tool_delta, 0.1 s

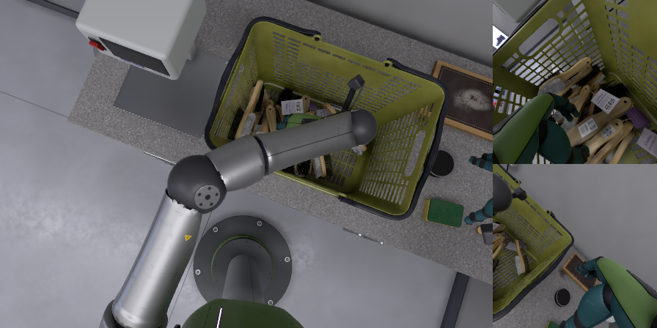R 446 619 17, 0 100 -1, 20 1 98, 96, tips 15 -12 123, 21 106 124, 4 106 125, -13 107 122, -28 104 102. L 152 822 173, 13 99 -4, 96 -14 -26, 51, tips 15 -14 124, 23 -80 125, 6 -80 125, -10 -40 66, -21 -39 60. Camera 945, 1 99 11, 100 -1 0

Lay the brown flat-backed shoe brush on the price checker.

R500500500 L502493519500500499500t500500500i500500500r500499500l500499500
